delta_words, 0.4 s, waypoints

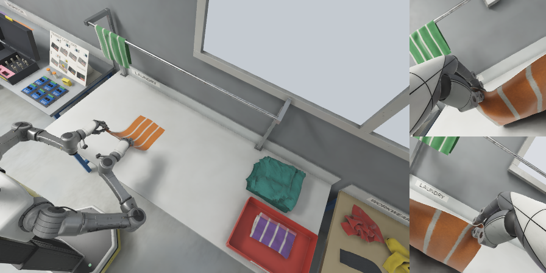R -357 1276 721, 18 79 58, 41 -60 69, 0, tips 19 53 131, 25 62 136, 5 58 135, -11 53 132. L -523 1278 821, 42 80 43, -41 59 -69, 0, tips 19 -51 131, 26 -59 136, 5 -57 135, -11 -52 131. Base. Camera 1461, 9 84 53, 99 -11 0

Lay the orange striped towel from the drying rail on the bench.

R left 37 down 93 near 62 tipnear 11 tipleft 6t504530481i495473487m500490494 L left 37 down 92 near 62 tipnear 10 tipleft 6t504467480i494525487m500512494
